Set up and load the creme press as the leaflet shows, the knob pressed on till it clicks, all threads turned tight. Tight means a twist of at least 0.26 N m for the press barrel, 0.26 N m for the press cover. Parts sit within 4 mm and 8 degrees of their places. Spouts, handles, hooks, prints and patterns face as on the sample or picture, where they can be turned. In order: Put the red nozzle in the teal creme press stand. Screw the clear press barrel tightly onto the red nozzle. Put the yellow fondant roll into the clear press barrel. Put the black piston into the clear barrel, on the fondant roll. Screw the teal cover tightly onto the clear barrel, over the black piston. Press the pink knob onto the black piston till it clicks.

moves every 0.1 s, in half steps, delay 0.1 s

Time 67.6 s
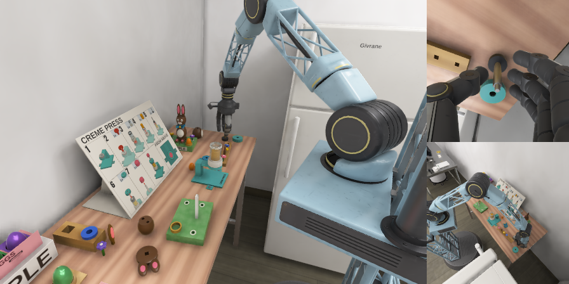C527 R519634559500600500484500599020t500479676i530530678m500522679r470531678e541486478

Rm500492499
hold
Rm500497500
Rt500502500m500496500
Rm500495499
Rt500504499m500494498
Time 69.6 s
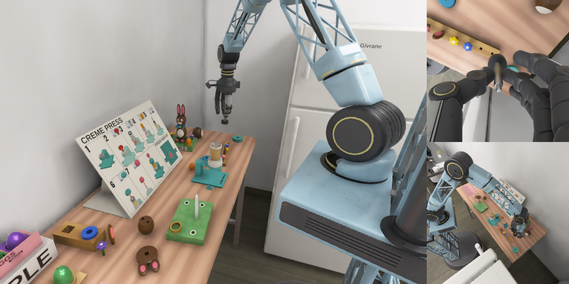C527 R516600537500600501477499597008t500483676i530530678m500515678r470531678e548458450

R485466395498492499500
R485468395498492499500
R485470395498492499500
R485470395498492499500
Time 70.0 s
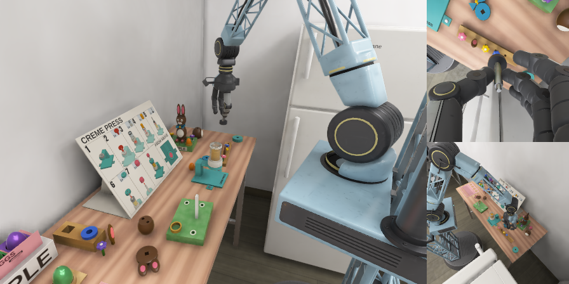C527 R513593516500600501472499596008t500483676i530530678m500515678r470531678e553448435

R484470394497490500500
R485470395497490500500
R485472395498492499500
R484474394498492499500
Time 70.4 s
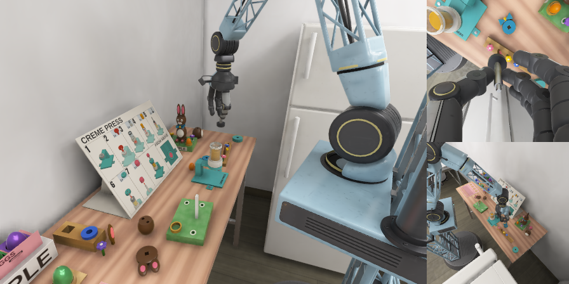C527 R510587494500600501465499594008t500483676i530530678m500515678r470531678e560441420

R483476391498492499500
R485480395498492499500
R486488403498494499500
R489502427497496500500
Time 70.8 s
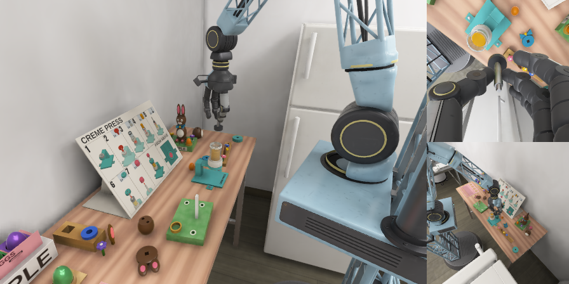C527 R507583472501600501460499592008t500483676i530530678m500515678r470531678e568437409

R493512452497496500500
R497510480
R499504494
hold
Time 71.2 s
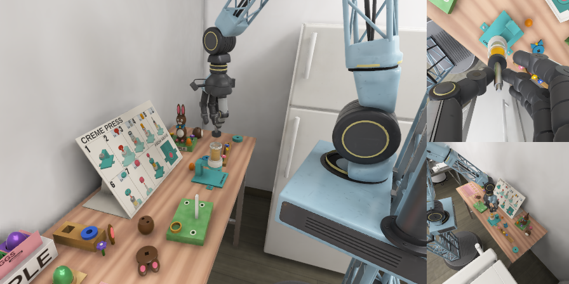C527 R505584464501600501458500591008t500483676i530530678m500515678r470531678e568436408

hold
R500520500502500501500
R501538498504500501500
R501544498504500501500
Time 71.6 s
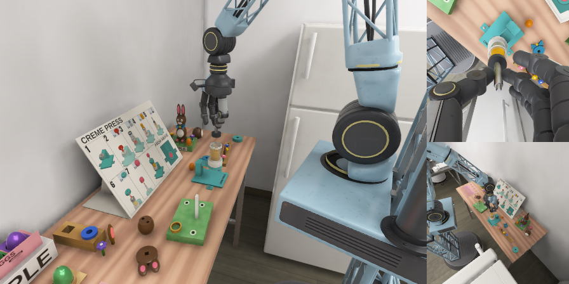C527 R506587464500600501458499591008t500483676i530530678m500515678r470531678e566437409

R500534500
R501528498
R500524500
R500522500
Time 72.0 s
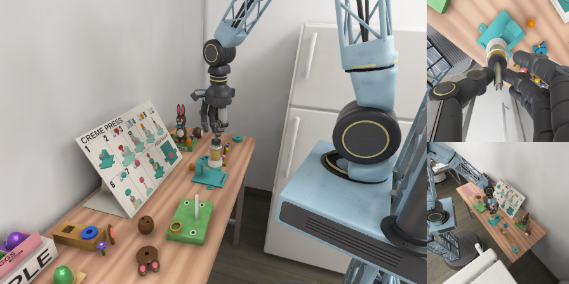C527 R505594464500600503458498591008t500483676i530530678m500515678r470531678e562438411

R500522500
R500522500
R500520500
R500512500
